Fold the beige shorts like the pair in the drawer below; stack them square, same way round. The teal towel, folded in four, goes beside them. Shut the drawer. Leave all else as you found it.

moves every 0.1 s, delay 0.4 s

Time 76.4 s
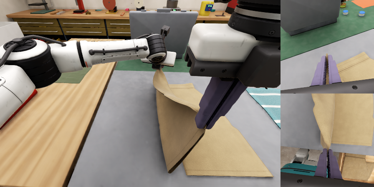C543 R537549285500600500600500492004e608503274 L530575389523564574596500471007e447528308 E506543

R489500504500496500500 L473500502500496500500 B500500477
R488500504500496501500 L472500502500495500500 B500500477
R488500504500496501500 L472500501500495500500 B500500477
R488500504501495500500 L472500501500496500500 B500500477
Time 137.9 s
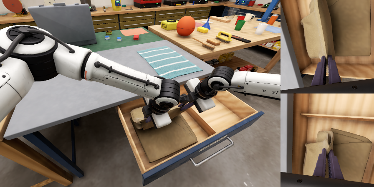C543 R558614349485593535535538414008e619530274 L513612331485593535535538414007e453522307 E506543

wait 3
R504504492499501499500 L504505491499500500500
R508509483497501499500 L508510482498500499500
R510511479497500499500 L509512479497500499500
R510510479497500499500e508500492 L509511480497500499500
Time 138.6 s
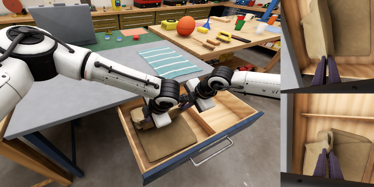C543 R558614349485593535535538414008e619530274 L513612331486593535535538414007e453522307 E506543

R510510480497500498500e506498493 L509511479497500499500
R509511480497500498500 L509512480497500499500
R508512482497501499500 L508513482496500498500
R508512485496501498500 L508513484496500498500
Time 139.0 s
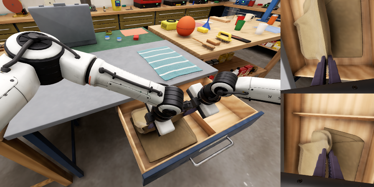C543 R562619341487594531535533413008e622532270 L517618323487594531536533413007e456526307 E506543

R507514485495500498500 L507515485496500498500
R507514486496500498500 L506515486496500498500
R507514485496500498500 L506514485496501498500
R506514485495500498500 L507514485496501499500e504509499
